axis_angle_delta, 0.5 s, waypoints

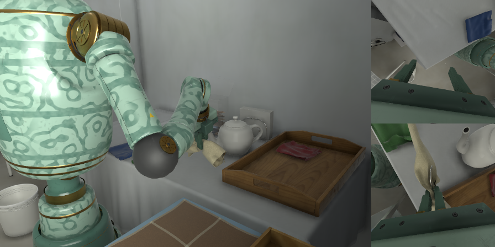R 342 -295 129, 34 20 -92, 93 -18 31, 9. L 369 391 284, 1 0 -100, -71 -71 0, 81. Base. Camera -332 -884 495, 68 66 -31, 69 -72 -5

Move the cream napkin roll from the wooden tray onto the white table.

right position: 0.3 1.3 -5.4; rotation: -0.08 -0.96 -0.26 3.2; gripper: 0.8
left position: 0.0 0.0 0.0
